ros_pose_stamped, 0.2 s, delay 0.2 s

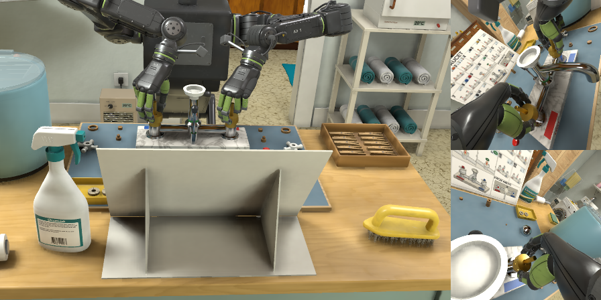R 492 -95 99, 1 1 -100, 79 -61 0, 30, tips 13 24 124, 24 70 125, 6 69 125, -9 40 59, -21 40 53. L 491 108 97, 0 0 -100, -79 61 0, 30, tips 17 -25 124, 24 -70 125, 5 -70 125, -10 -40 59, -21 -40 54. Base. Camera 1774 -71 744, -86 11 -50, 9 99 7
right_pose: {position: {x: 0.4917, y: -0.0954, z: 0.0985}, orientation: {x: -0.898, y: -0.440, z: -0.006, w: 0.003}}
right_gripper: {position: 0.0302}
right_thumb: {thumb_x: 0.0126, thumb_y: 0.0241, thumb_z: 0.1240}
right_index: {index_x: 0.0239, index_y: 0.0695, index_z: 0.1253}
right_middle: {middle_x: 0.0058, middle_y: 0.0691, middle_z: 0.1250}
right_ring: {ring_x: -0.0094, ring_y: 0.0403, ring_z: 0.0589}
right_little: {little_x: -0.0210, little_y: 0.0400, little_z: 0.0533}
left_pose: {position: {x: 0.4908, y: 0.1077, z: 0.0970}, orientation: {x: 0.441, y: -0.898, z: -0.001, w: 0.001}}
left_gripper: {position: 0.0301}
left_thumb: {thumb_x: 0.0167, thumb_y: -0.0249, thumb_z: 0.1240}
left_index: {index_x: 0.0243, index_y: -0.0695, index_z: 0.1250}
left_middle: {middle_x: 0.0054, middle_y: -0.0705, middle_z: 0.1248}
left_ring: {ring_x: -0.0096, ring_y: -0.0401, ring_z: 0.0592}
left_little: {little_x: -0.0211, little_y: -0.0399, little_z: 0.0538}
base: {forward: 0.0000, left: 0.0000, turn_left: 0.000}

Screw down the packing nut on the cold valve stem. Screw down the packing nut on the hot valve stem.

right_pose: {position: {x: 0.4915, y: -0.0947, z: 0.0985}, orientation: {x: -0.929, y: -0.371, z: -0.004, w: 0.000}}
right_gripper: {position: 0.0152}
right_thumb: {thumb_x: 0.0198, thumb_y: 0.0536, thumb_z: 0.1141}
right_index: {index_x: 0.0221, index_y: 0.0535, index_z: 0.1203}
right_middle: {middle_x: 0.0055, middle_y: 0.0548, middle_z: 0.1195}
right_ring: {ring_x: -0.0104, ring_y: 0.0413, ring_z: 0.0565}
right_little: {little_x: -0.0211, little_y: 0.0411, little_z: 0.0510}
left_pose: {position: {x: 0.4918, y: 0.1077, z: 0.0979}, orientation: {x: 0.374, y: -0.927, z: 0.005, w: 0.001}}
left_gripper: {position: 0.0154}
left_thumb: {thumb_x: 0.0177, thumb_y: -0.0567, thumb_z: 0.1120}
left_index: {index_x: 0.0221, index_y: -0.0535, index_z: 0.1201}
left_middle: {middle_x: 0.0052, middle_y: -0.0550, middle_z: 0.1188}
left_ring: {ring_x: -0.0096, ring_y: -0.0411, ring_z: 0.0565}
left_little: {little_x: -0.0212, little_y: -0.0412, little_z: 0.0518}
base: {forward: 0.0000, left: 0.0001, turn_left: 0.000}
